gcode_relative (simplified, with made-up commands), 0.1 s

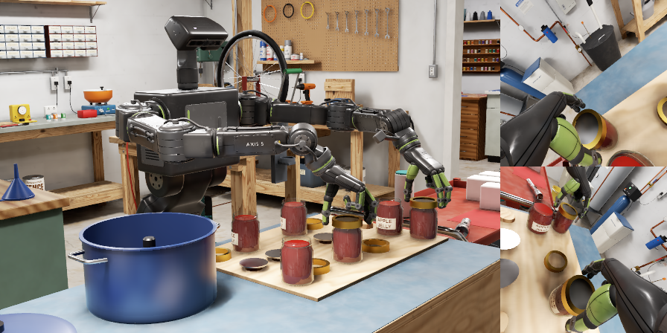R 648 -60 991, 0 0 -100, 67 74 0, 85, tips 15 -3 125, 24 97 125, 6 97 126, -10 40 66, -21 39 59. L 694 221 990, 0 -1 -100, -100 3 0, 85, tips 15 3 124, 23 -97 125, 6 -97 125, -10 -41 66, -22 -39 59. Base. Camera 1518 -1282 1383, -69 71 -17, 72 69 -3

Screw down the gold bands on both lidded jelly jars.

T1 G91 G1 X0.0 Y0.0 Z0.0 A0.0 B0.0 C-0.5 S63.4
T2 G91 G1 X0.0 Y0.0 Z0.0 A0.0 B0.0 C0.0 S61.0
